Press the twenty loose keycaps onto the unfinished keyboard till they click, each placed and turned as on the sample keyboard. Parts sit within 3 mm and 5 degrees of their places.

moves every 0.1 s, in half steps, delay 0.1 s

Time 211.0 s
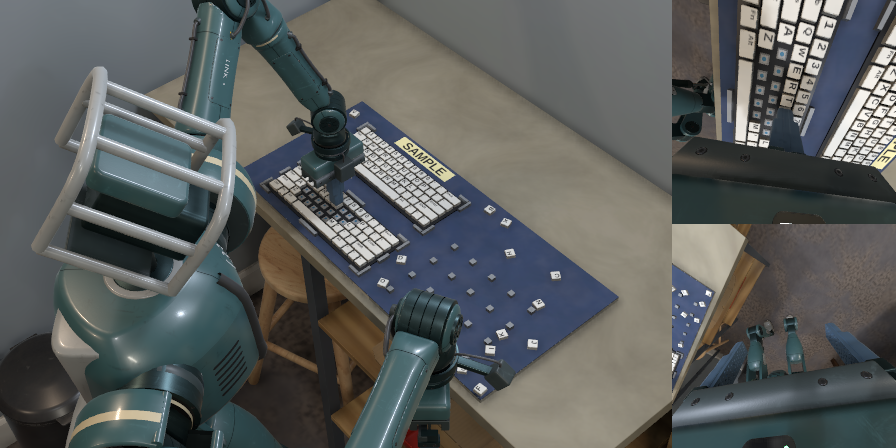C546 R512780424500600500495500400110e477735358 L479842589499600501580501560000e446720583

L500516500
L500516500
L500516500498500499500
hold
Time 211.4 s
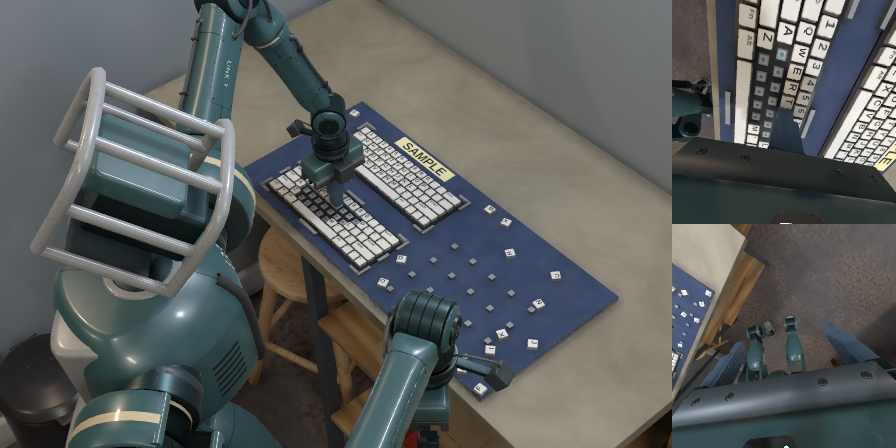C546 R512780424500600500495500400110e477735358 L479842590499600501580500560000e447721583

hold
L500498500
L502482494500502500524
L515474470500512500500
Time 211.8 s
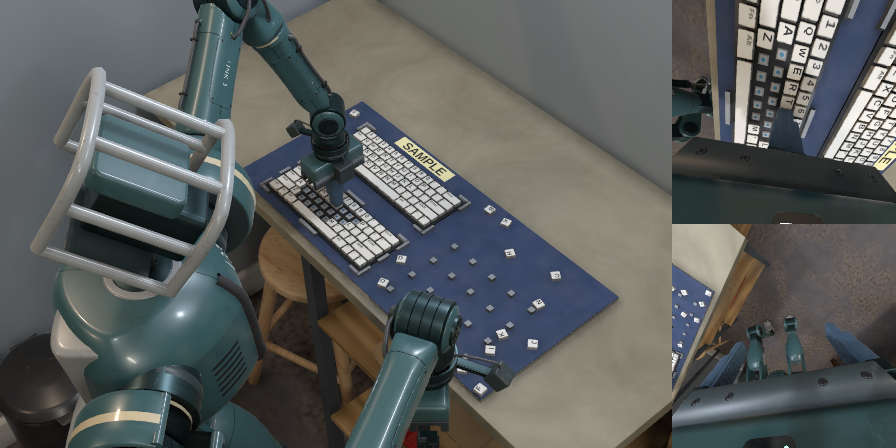C546 R512780424500600499495499400110e477735358 L479842590499600500580500560000e445720582

L528474440500526500500
L542482407499542502500
L553484385499554502500e536500489
L558486373500560500500e540516500
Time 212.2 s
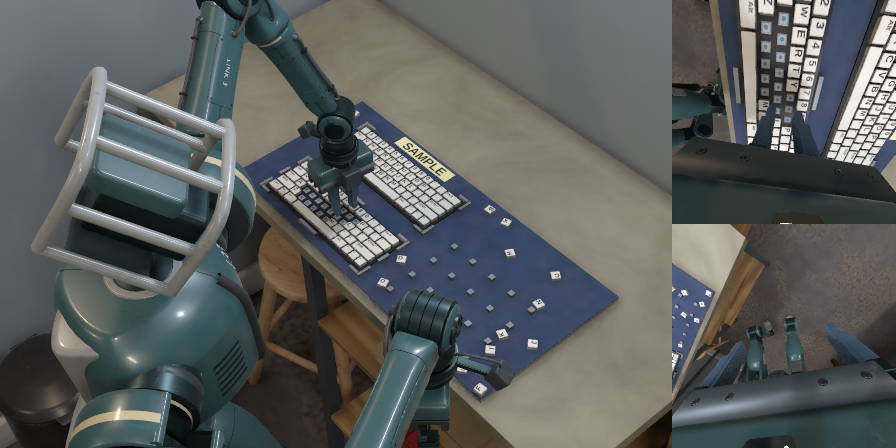C546 R512779424500600499495499400110e477735358 L486837575499600501591501541024e452717578

L559490372498560499500e547530506
L560496373498558499500e567534499
L560500373500558500500e581540488
L560504373500560500500e591550483
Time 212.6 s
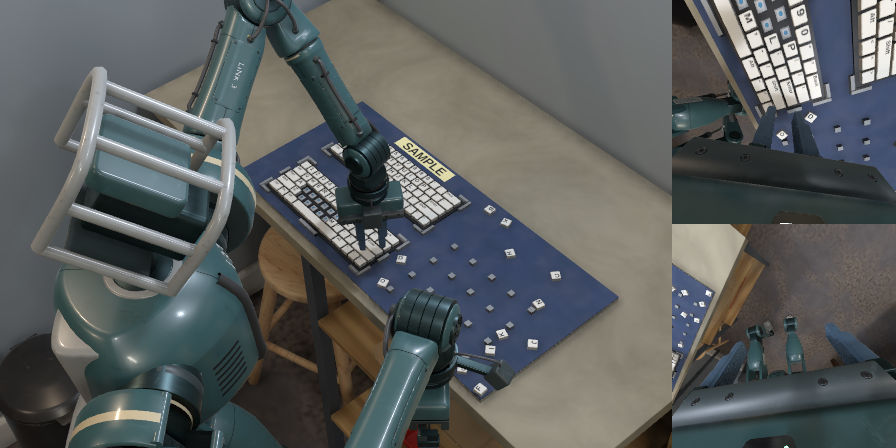C546 R512779424500600499495499400110e477735358 L499836549499600502600501499024e465723577

L560508373498560499500e594554472
L562512374498558499500e598550452
L561516376497558500500e594548438
L549518392497550500500e578538435
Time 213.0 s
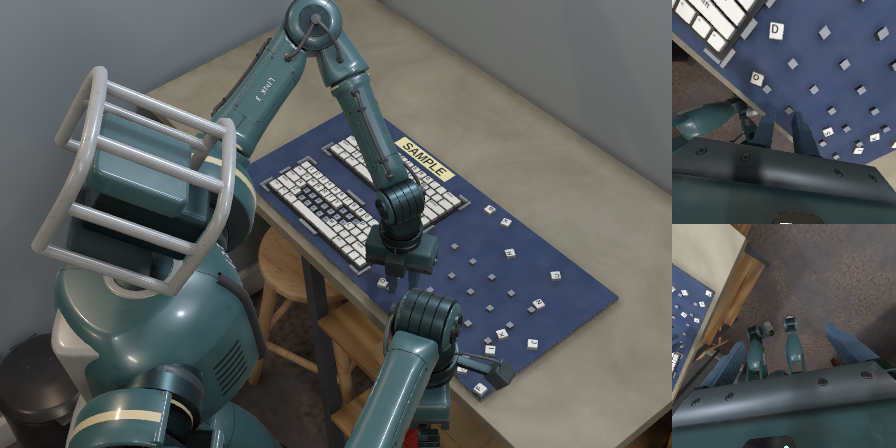C546 R512780424500600499495499400110e477735358 L511837522500600502591501458024e486734567

L537516419497538500500e557534448
L524512450498522499500e533528473
L514508475498512499500e515522492
L506504490e506512500
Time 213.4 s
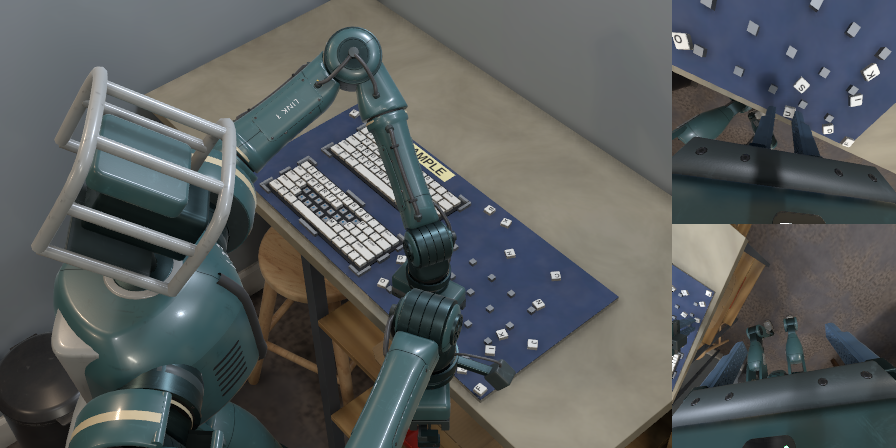C546 R512780424500600499495499400110e477735358 L518840507500600502578501437024e494739560

hold
hold
hold
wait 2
L500512500
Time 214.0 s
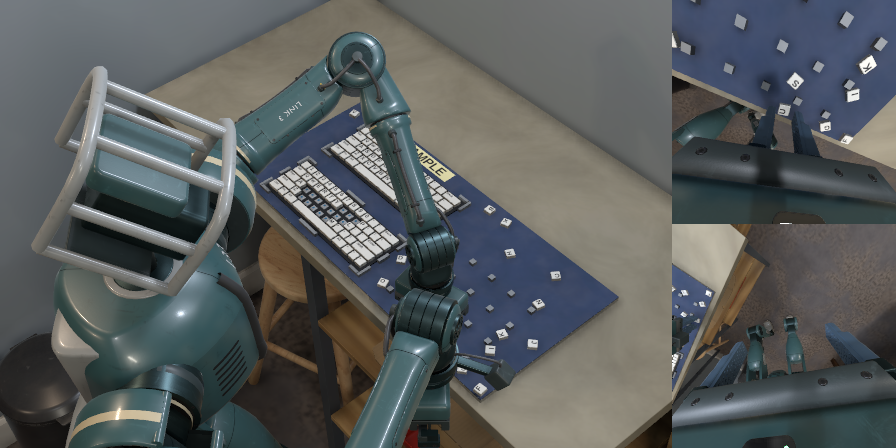C546 R512780424500600500495500400110e477735358 L519841507500600501577501436024e494740560

L500522500
L499518502
L500508500
L500502500
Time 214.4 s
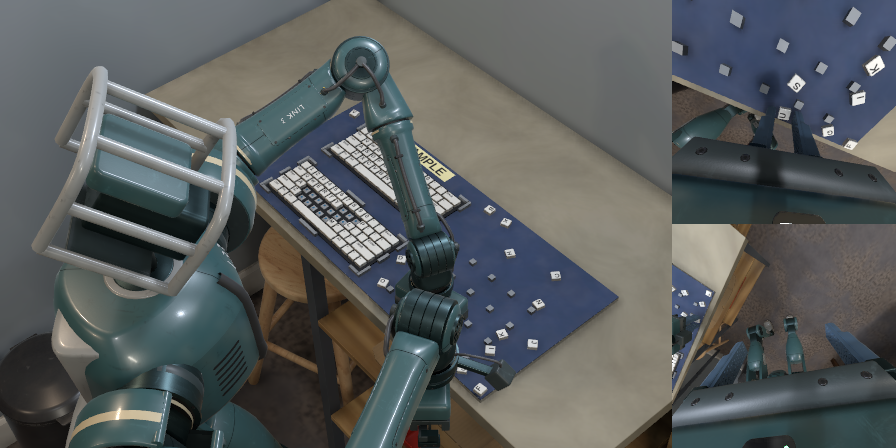C546 R512780424500600500495500400110e477735358 L519844507500600501577501436024e495742559

hold
L500500500500500500489
hold
hold
hold
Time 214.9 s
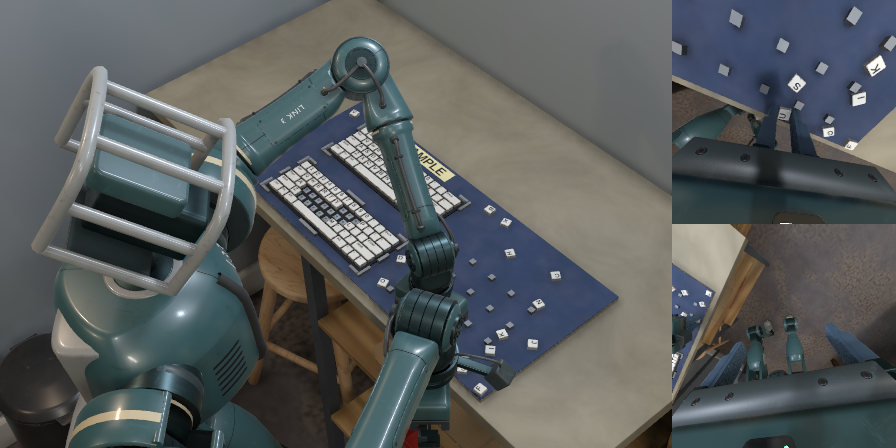C546 R512780424500600500495500400110e477735358 L519844507500600501577501436015e495742559

L500500500500500500496
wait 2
L502484501
L499472504500502500500
L488470527500518500500
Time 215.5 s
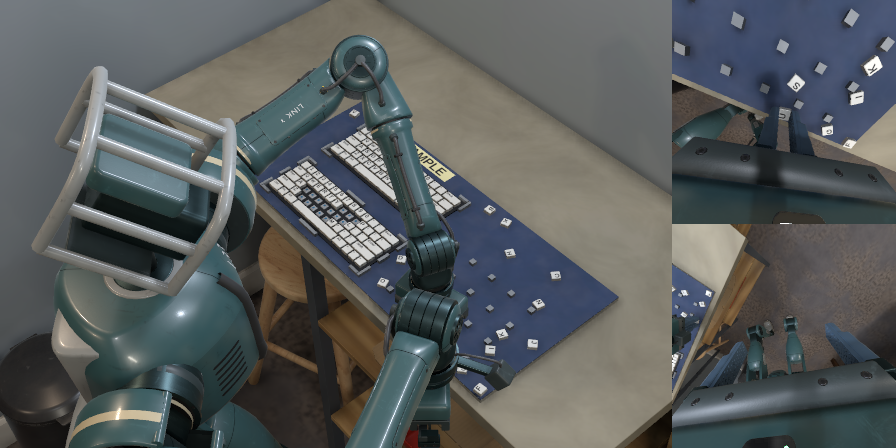C546 R512780424500600500495500400110e477735358 L519841507500600501577501436015e494740560

L473480556500536500500
L459484589500556500500
L449486609500570500500
L443488620500578500500
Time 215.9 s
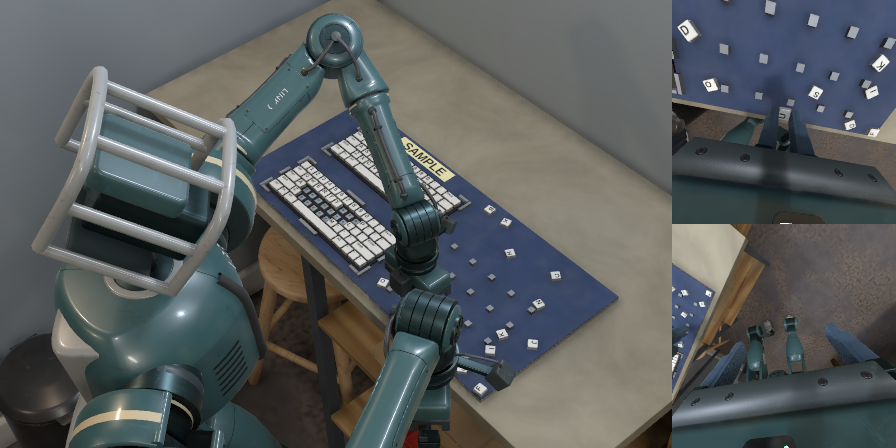C546 R512780424500600500495500400110e477735358 L511837523501600501548500413015e480739577

L444492615500578500500
L455496593501564498500
L466500571503548500500e404560555
L472500560504538501500
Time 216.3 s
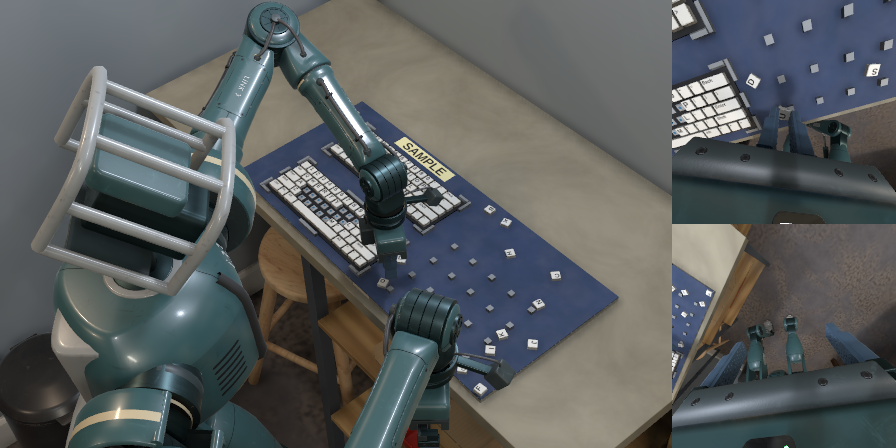C546 R512779424500600500495500400110e477735358 L501836543501600499504499400015e455750594

L474500559503536500500
L476502556501536498500
L476506553502534501500e411654500
L475506555503532503500e428610486
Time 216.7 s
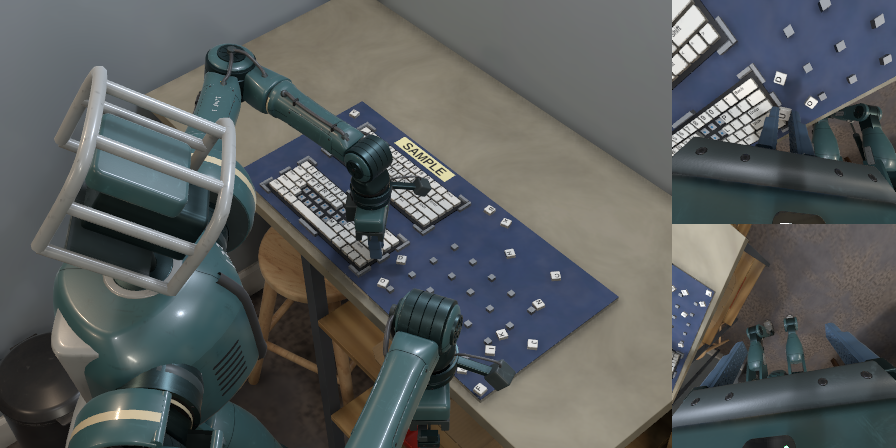C546 R512780424500600500495500400110e477735358 L496836554501600499478499402015e435779598

L473506556504532501500e435570484
L473506556503534500500e439552482
L464510577502548501500e426546476
L454514600502564501500e415540470
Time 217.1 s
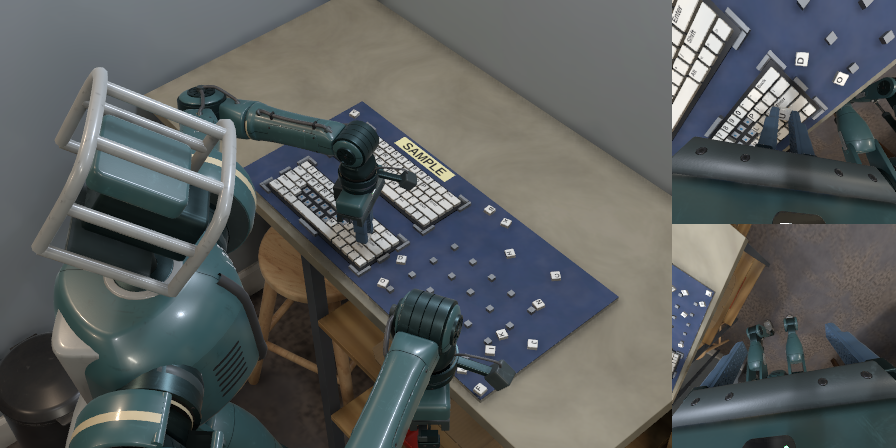C546 R512779424500600500495500400110e477735358 L490838566500600499452499412015e421792594

L452518600503562500500e420526471
L459516583503552500500e443518475
L473512556502534501500e467514483
L487508531502520501500
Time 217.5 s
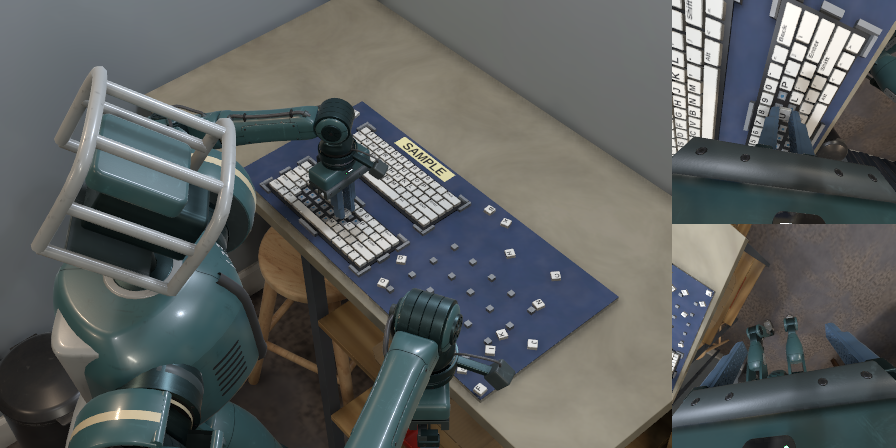C546 R512779424500600500495500400110e477735358 L482841583500600498423499436015e408797589

L494504513
hold
L502500501500500500500
hold
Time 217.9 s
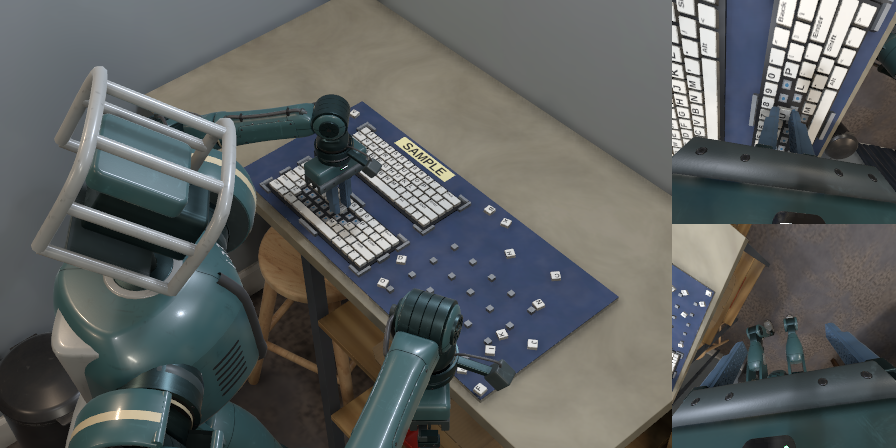C546 R512780424500600500495500400110e477735358 L481841584499600499421499439015e407797588

hold
hold
L502498504502502501500
L506498508503502500500
L505502507
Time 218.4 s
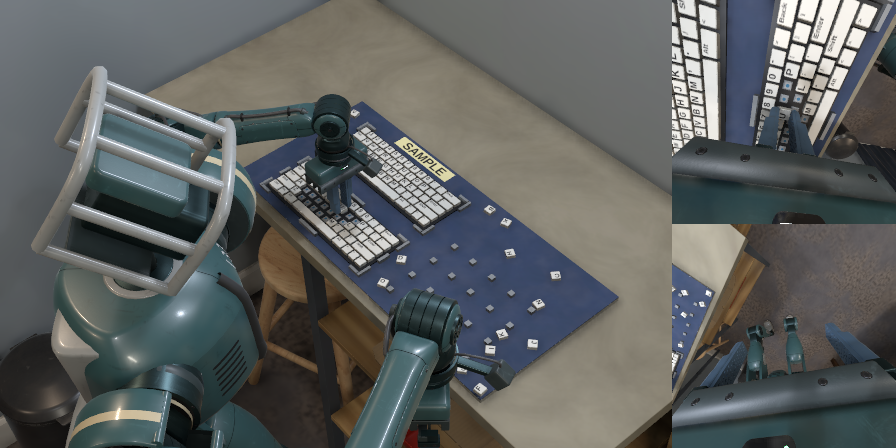C546 R512780424500600500495500400110e477735358 L482841585499600499420499439015e408796589

L502506501
L500508500
L500506500500500500510
L500502500500500500506
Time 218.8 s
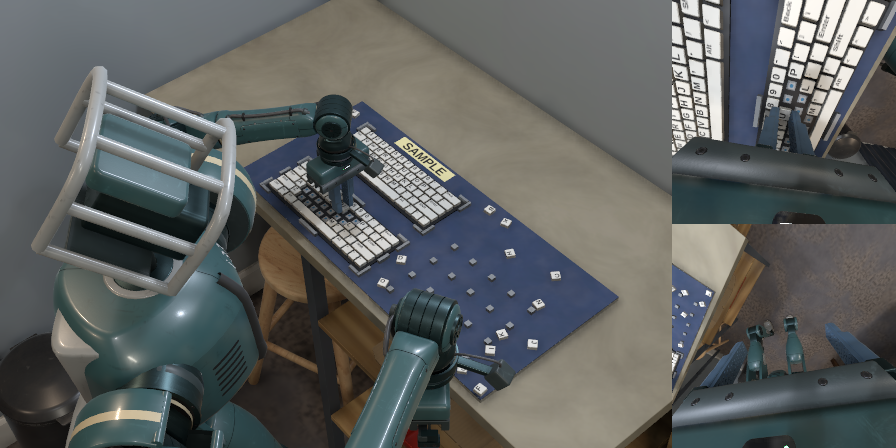C546 R512780424500600500495500400110e477735358 L482842585500600500420500439015e408796589

hold
hold
hold
L500498500
L500494500
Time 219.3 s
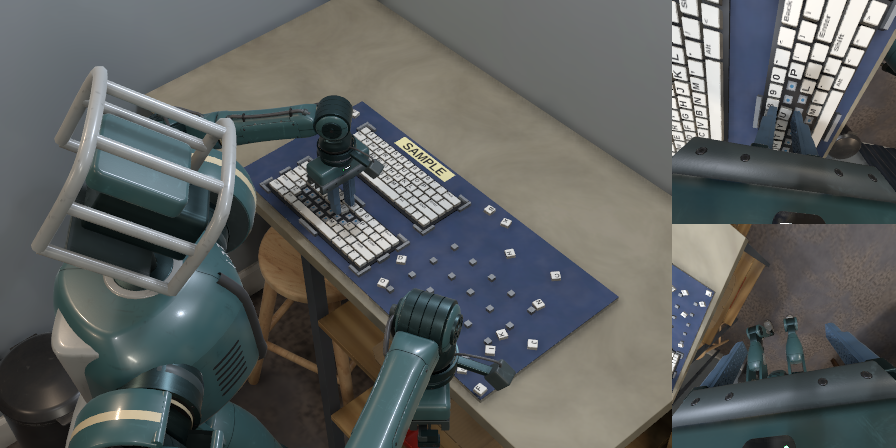C546 R512780424500600500495500400110e477735358 L482842585500600500420500439021e408797589

hold
hold
hold
L500500500500500500479
